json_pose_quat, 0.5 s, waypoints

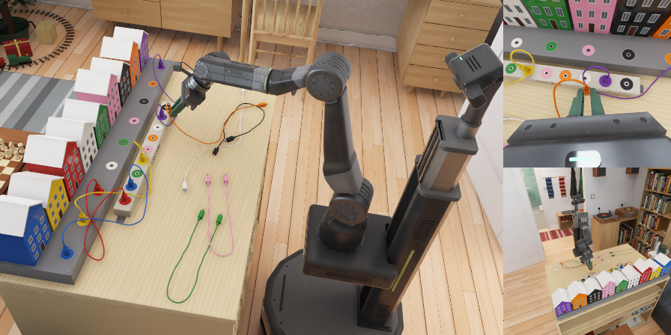R 664 -153 959, 58 13 -80, 23 -97 1, 12. Base. Camera 299 1066 1962, 6 -71 -70, -99 -15 7
{"arm": {"position": [0.664, -0.153, 0.959], "rotation": [0.034, -0.943, -0.112, -0.311], "gripper": 0.012}, "base": [0.000, 0.000, 0.000]}

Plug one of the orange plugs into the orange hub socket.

{"arm": {"position": [0.704, -0.080, 0.935], "rotation": [0.003, -0.939, -0.005, -0.343], "gripper": 0.000}}
